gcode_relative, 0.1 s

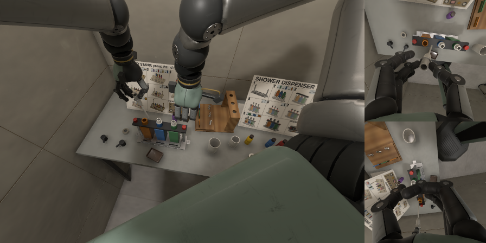R 379 -180 350, -1 0 -100, -75 67 0, 38, tips 0 -52 145, 23 -21 98, 0 4 144, -23 4 144. L 563 -45 342, 2 3 -100, -56 -83 -3, 15, tips 0 16 144, 23 -30 147, 0 -17 148, -23 -30 146. Base. Head -26 55. Camera 119 -34 743, 52 -25 -82, -43 -90 0

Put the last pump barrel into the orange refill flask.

T1 G91 G1 X0.4 Y0.3 Z-0.1
T2 G91 G1 X1.6 Y0.6 Z-2.2 A0.3 B-0.3 C0.1 S0.4
